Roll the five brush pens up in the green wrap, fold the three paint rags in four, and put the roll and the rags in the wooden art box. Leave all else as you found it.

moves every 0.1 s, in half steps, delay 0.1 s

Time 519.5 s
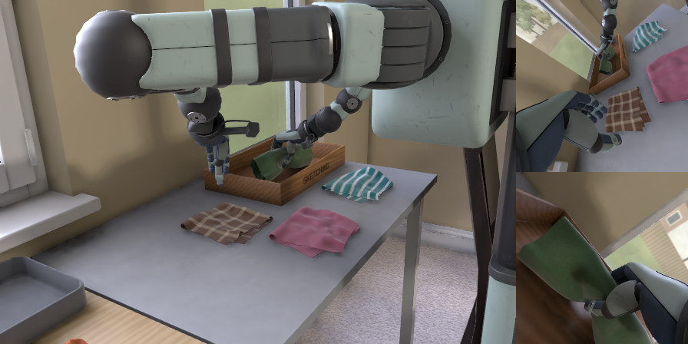C519 R510608581473594519422467553017t514521606i518551606m503550605r489547603e587515556 L478577470500600510497510401040t512487604i518434605m503435606r490434602e464511375

R521506483494500492500
R521506483494500490500
R521506483494500490500
R520504485494500490500
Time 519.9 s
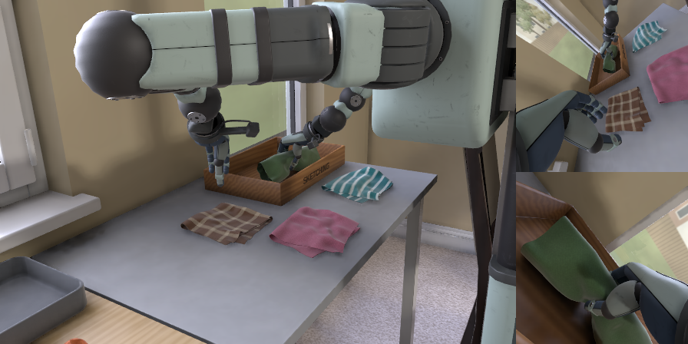C519 R515610578479597514420475555017t514521606i518551606m503550605r489547603e589513556 L478577470500600510497510401040t512487604i518434605m503435606r490434602e464511375

R516502490494500492500e508498502
R512500492496500494500
hold
hold
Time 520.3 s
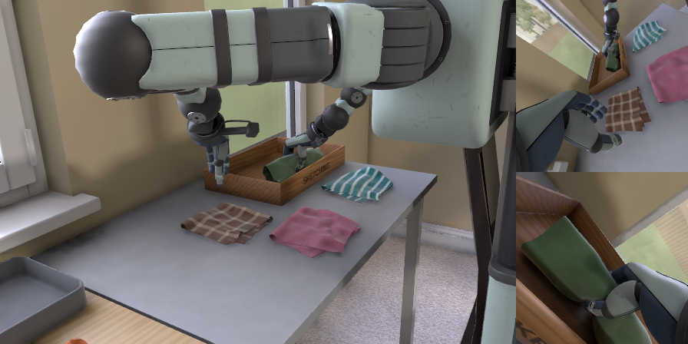C519 R519611576485598510419482556017t514521606i518551606m503550605r489547603e591512557 L478577470500600510497510401040t512487604i518434605m503435606r490434602e464511375

hold
R500498498
hold
hold
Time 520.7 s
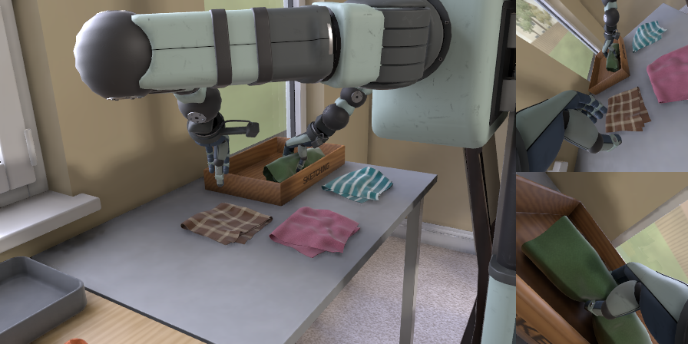C519 R519611576485598510419482556017t514521606i518551606m503550605r489547603e591512557 L478577470500600510497510401040t512487604i518434605m503435606r490434602e464511375

hold
hold
hold
hold
